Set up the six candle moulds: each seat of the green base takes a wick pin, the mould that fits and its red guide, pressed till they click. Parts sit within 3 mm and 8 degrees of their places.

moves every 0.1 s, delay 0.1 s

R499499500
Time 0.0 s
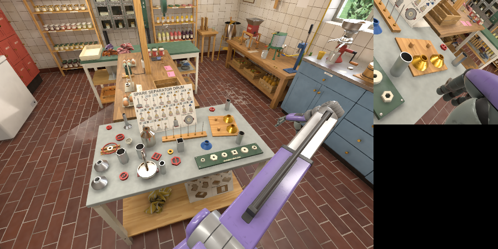C543 R638658412500600500442500582093t515490622i521603619m504605623r487605619l472601598e638609375

Rm500499500
Ri498500500m500485501r500493502l500498501
Ri496500500m500461494r500464501l501481507
Ri495500500m501442477r501442485l504457503
Rm502448466r503438464l509439482
Rm502469470r504460461l509451468
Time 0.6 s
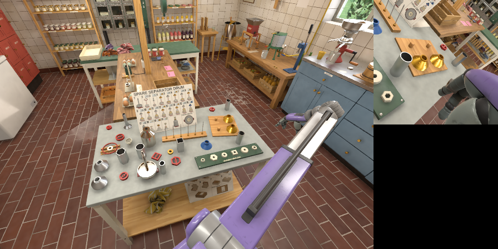C543 R638658412500600500442500582071t515490622i517603619m505548605r488548608l475559602e638609375

Ri499500500r503483471
Rm501497493r501496487l503492483
Rl502498494
R490499500500502500500t500504500i500497501r500500497l501499497
R476499502500506500500t500508500i500494502
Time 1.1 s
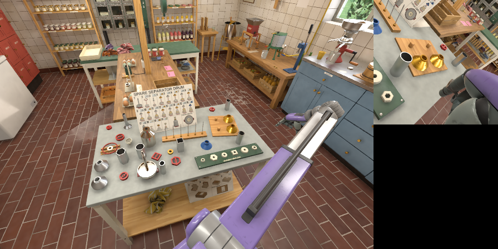C543 R637658412500600500443500582064t515491622i516603619m506537587r491532579l481532572e637609375

R460499504500510500500t500510500i499491503l501500499
R448500505500513500500t500511499i499490502
R443500505500514500500t500510496i499490497
R442500505500515500500t500511489i500490492
R442500505501515500500t500510486i501490486
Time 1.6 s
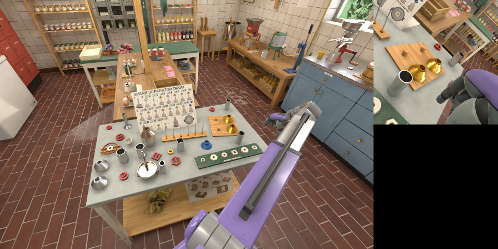C543 R612658415500600500463500593039t515508618i515587618m506537587r491532578l482532571e609610372

R442500505501514500500t501510489i502490487
R441500505500514500500t501509492i502490491
R442500506500515500500t501509495i501490496
R442500506500515500500t501510497i501491499
R442500506500514500500t501510498i501490499
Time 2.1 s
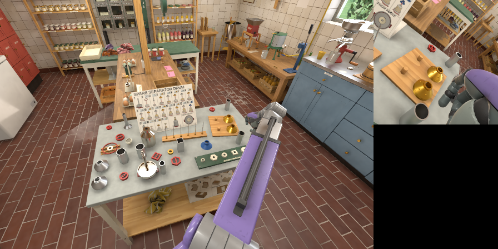C543 R582658418500600500489500599017t517523604i517572605m507536587r491532578l482532571e577611369

R442500506500514500500t501511499i502490499
R443500506501515500500i501495500
R442499505501515500500t500505500i500496499
R442499505500514500500t500500499i501494497m500499498r500499498l501500499
R442500506500514500500t500494500i500498499m499500500r500499500l501500500
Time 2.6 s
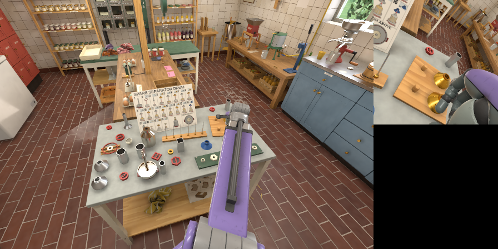C543 R553658420501600500515500599000t518534604i518562604m507536586r491532578l482532570e546611368

R442500506500515501500t500497500
R443500506500515501500t500502500i500501501m500500501
R444499506500514500500t501510497i502492497m500499498r500500497l501500498
R444500506500514500500t500501500i500501501m501500500r500500499l500501500
R444500506501515501500t500500501i499502501l500500501
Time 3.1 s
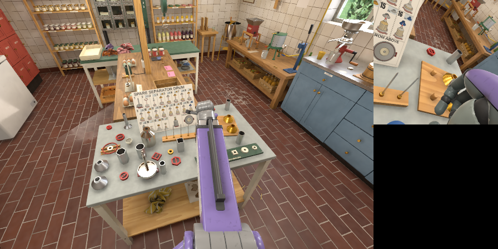C543 R523659424501600500540500592000t518536602i520557602m506536585r491531577l482532569e517611372

R442500506501515501500m500501501r500500501
R442500505500514501500
R443500505499514500500
R443501506500515500500
R450503506500513501500
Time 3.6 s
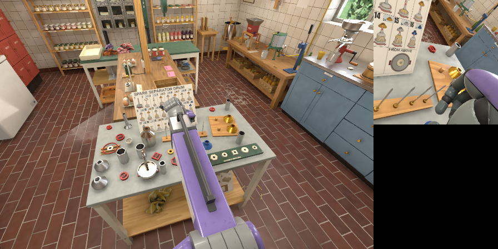C543 R494659427501600500563499578000t518534604i518561604m506537587r491531578l481532571e487611379

R461506504500510501500
R477506502499506501500
R490503501
hold
R501499499500500500500
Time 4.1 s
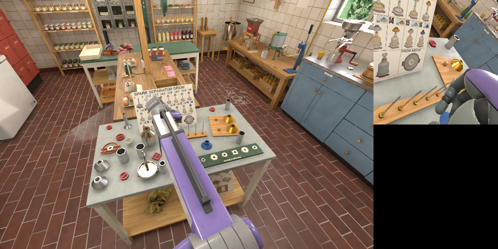C543 R482661428500600500571500571000t518534604i518561604m506537587r491531578l481532571e476613383

hold
hold
R501499500
hold
hold
R502498500
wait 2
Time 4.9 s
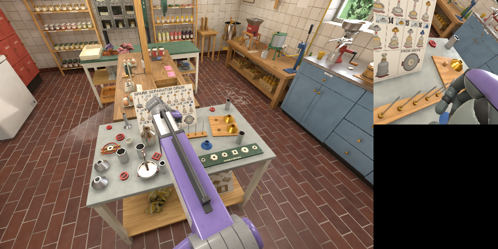C543 R483661428500600500571500571000t518534604i518561604m506537587r491531578l481532571e476612383

hold
R493506507
R484513515
R475519524
R471521528
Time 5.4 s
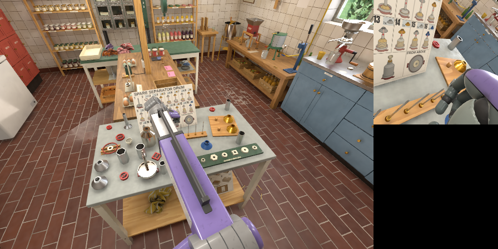C543 R477666434500600500571500571000t518534604i518561604m506537587r491531578l481532571e470616389

R475520524
R482516517
R491508508
R498502502
hold
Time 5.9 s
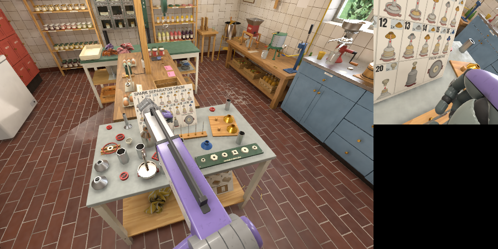C543 R468672441500600500571500571000t518534604i518561604m506537587r491531578l481532571e463622397

hold
hold
R500507499
R500515499
R500519499
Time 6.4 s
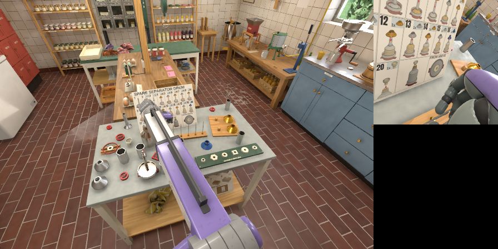C543 R468676441500600500571500571000t518534604i518561604m506537587r491531578l481532571e462625396

R501518500
R501515499
R501510499
R500505499
hold
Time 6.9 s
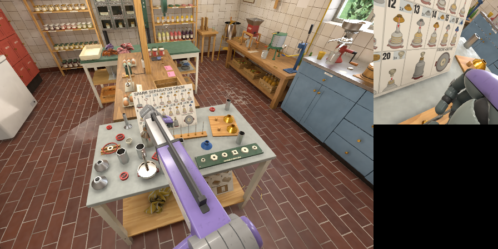C543 R468683441500600500571500571000t518534604i518561604m506537587r491531578l481532571e462631396

hold
Rt500502500i500499500
Rt500505500i501496499
hold
Ri501496499
Rt500502500i501496499
Ri500496499
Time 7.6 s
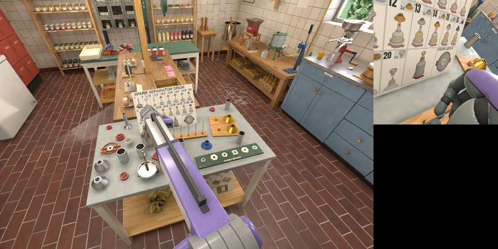C543 R468683441500600500571500571000t518539604i520557603m506537587r491531578l481532571e462631396

Rt500502500i500496499
R501499500t500499499i500499500r500500499l501500499
R501498500t500502498i500498499m500498496r500499496l501500497
R501495500l502499496
R501493499m500498496r500499496l502499496
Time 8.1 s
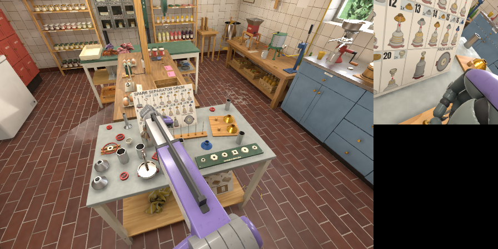C543 R468682441500600500571500571000t518540603i520553602m506536585r492531576l482532569e462630396

Rm500499496r500499496l501500497
Ri500499500m500499496r500499496l501500498
Rt500501500l501500498
Ri500499499m500499498r500500497
Rt500502500i500498499
Rt500501500i500499500
Rt500498500i499504501m500501503r499501502l500500502
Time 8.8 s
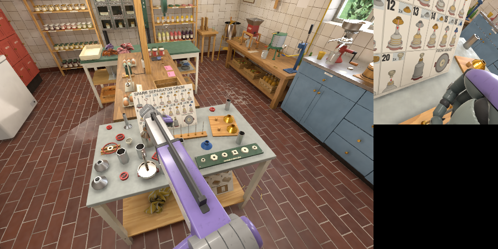C543 R468681441500600500571500571000t517541604i520552602m506533579r492530571l483531563e462629396

Rt500495500i499508502m500502507r499501503
Rt500493502i499509502m500503507
Rm500501504r500501503l500501502
Rt500497500m500501502r500501503l500501502
Rl500501502
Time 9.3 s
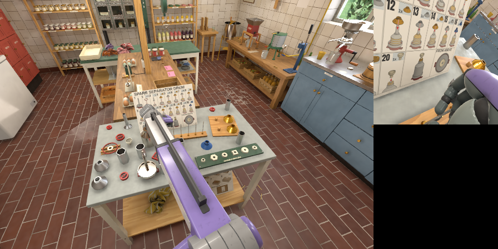C543 R468681441500600500571500571000t517534605i519561604m507536586r491531576l482531566e462629396

Rr500500502l500501505
Rl500501504
Rr500500501
hold
hold
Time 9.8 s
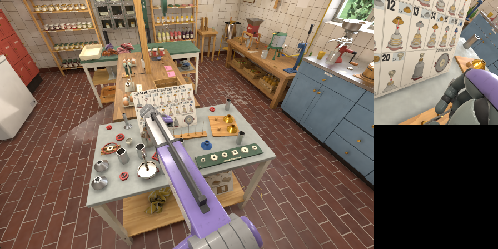C543 R468681441500600500571500571000t518534604i519561604m507536586r491532578l482532570e462629396

hold
R502502499
R502504499t500501501i500498500
R502503499t500505500i500495499
hold
Ri501495499
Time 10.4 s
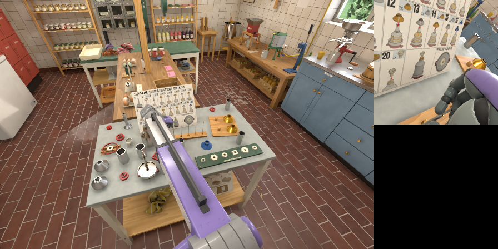C543 R469682441500600500571500571000t518536604i519558604m507536586r491532578l482532570e463631396

Rt500502500i501496499
Ri501496499
Rt500499499i500499499
Rt500501498i500498498m500499497r500499496l501500498
Rt501502497i500498498m500498496l501499496
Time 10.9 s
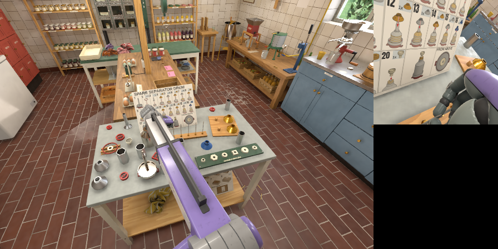C543 R469682441500600500571500571000t517538604i520555603m507536586r491532578l482532570e463631396

R501496500t501504498i501496498m500498496r500499496l502499496
R501493499m500498496r500499496l501499496
R501494499m500498496r500499496l501499496
Rt500504499m500499496r500499496l501499496
Rm500499496r500499496l501500497
